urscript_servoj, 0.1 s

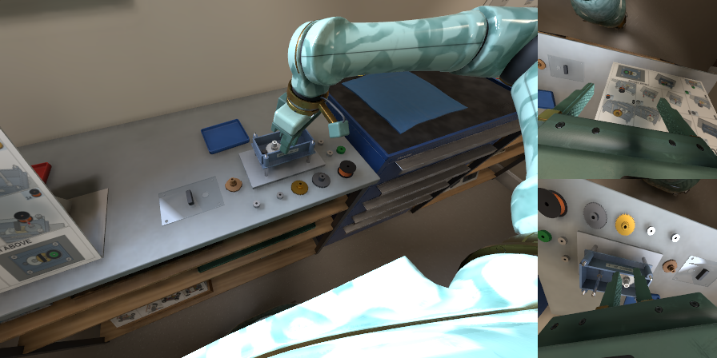R joints 110 51 -97 122 115 -95 70, 463 -189 941, 16 8 -98, -49 87 -1, 22. L joints 147 69 -108 115 164 -132 95, 402 337 1106, 0 -1 -100, 1 100 -1, 110. Torso joints 255. Base. Head -21 55. Camera 168 -26 1279, 53 -20 -82, -36 -93 0
servoj([1.9131, 0.8937, -1.6994, 2.1330, 2.0132, -1.6539, 1.2280]) # right
rq_move(205) # right
servoj([2.5600, 1.1957, -1.8893, 2.0046, 2.8610, -2.3095, 1.6617]) # left
rq_move(0) # left
set_torso([0.255])
set_base([0.000, 0.000, 0.0000])
set_head([-0.3669, 0.9628])

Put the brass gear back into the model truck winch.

servoj([1.8242, 0.9594, -1.6707, 2.2114, 2.0539, -1.7055, 0.7589]) # right
servoj([2.5588, 1.1946, -1.8894, 2.0034, 2.8599, -2.3093, 1.6612]) # left
set_base([0.000, 0.000, -0.0002])
